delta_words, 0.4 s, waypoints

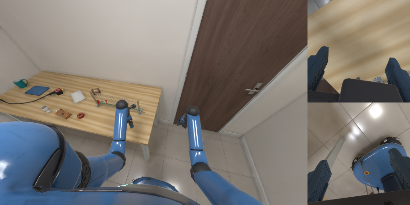R 239 735 387, 0 100 2, 76 2 -65, 94. L -207 735 441, 0 100 4, -62 -3 78, 94. Base. Camera 1716, 0 74 67, 100 0 0

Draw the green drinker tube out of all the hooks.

R left 1 up 1 near 2 tipaway 0 L left 1 up 1 near 2 tipaway 0 B499500500
